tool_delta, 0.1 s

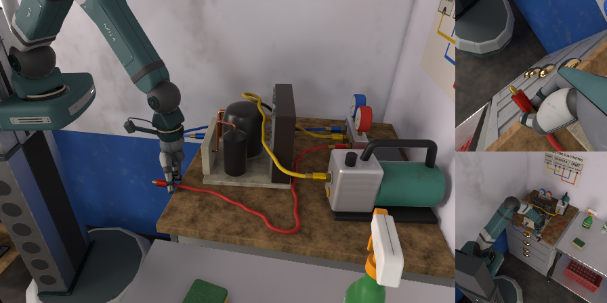R -154 508 635, 2 78 -63, 7 63 78, 0, tips 15 39 123, 17 50 124, 6 45 63. Base. Camera 735, -1 53 85, 100 2 0

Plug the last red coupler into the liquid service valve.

R509501499499505502500t501510497i502490496m500499500 B500500500
